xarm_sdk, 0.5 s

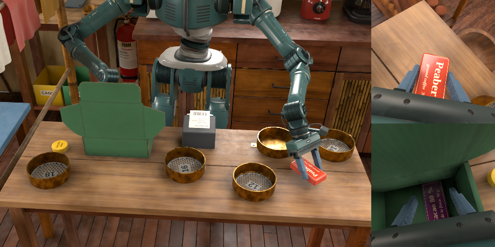R 536 -217 61, 52 6 -85, 12 -99 0, 69. L 598 502 55, 39 38 -84, 70 -71 0, 57. Base. Camera 1724 285 1010, -80 -14 -58, -18 98 1
right.set_servo_cartesian([536.0, -217.5, 60.5, 179.9, -31.9, 6.9])
right.set_gripper_position(536)
left.set_servo_cartesian([598.0, 502.0, 55.3, -179.9, -33.1, 44.4])
left.set_gripper_position(438)
base.move(0.0, 0.0, 0.0)

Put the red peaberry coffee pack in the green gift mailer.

right.set_servo_cartesian([545.6, -289.2, 111.9, 180.1, -34.0, 8.2])
left.set_servo_cartesian([577.5, 375.2, 86.7, -179.6, -32.8, 36.5])
left.set_gripper_position(371)
base.move(-0.1, -0.1, 0.0)
